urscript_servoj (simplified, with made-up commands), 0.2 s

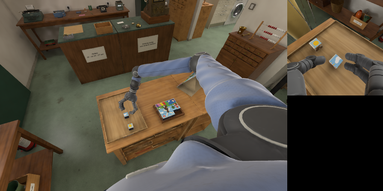R joints 65 43 -95 86 -60 21 98, 672 -165 94, -31 53 -79, 85 53 2, 52, tips 0 -38 162, 15 37 163, -15 37 164. Torso joints 908. Base. Head -28 50. Camera 126 -44 959, 56 -30 -77, -47 -88 0
servoj([1.1402, 0.7458, -1.6519, 1.4955, -1.0512, 0.3627, 1.7165])
rq_move(168)
set_thumb([0.000, -0.038, 0.162])
set_index([0.015, 0.037, 0.163])
set_middle([-0.015, 0.037, 0.164])
set_torso([0.908])
set_base([0.000, 0.000, 0.0000])
set_head([-0.4878, 0.8740])

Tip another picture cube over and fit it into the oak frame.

servoj([1.2412, 0.6652, -1.7512, 1.5445, -1.1528, 0.1859, 1.5997])
rq_move(167)
set_middle([-0.015, 0.037, 0.163])
set_base([0.000, 0.000, 0.0002])
set_head([-0.4866, 0.8739])
